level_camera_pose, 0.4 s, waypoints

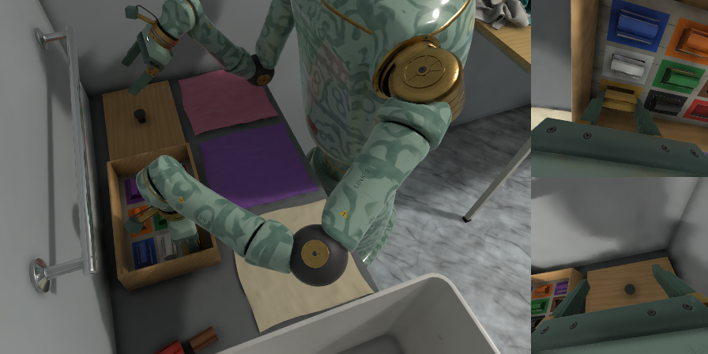R -343 605 763, -72 65 -27, -35 -1 94, 110. L -168 735 381, 5 100 2, -30 0 95, 49. Base. Camera 782, 0 81 59, 100 1 0
R414651441428565473465499594110 L458684345505600502470500595049 B500500500

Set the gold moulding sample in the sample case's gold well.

L458685345505600502469500595046
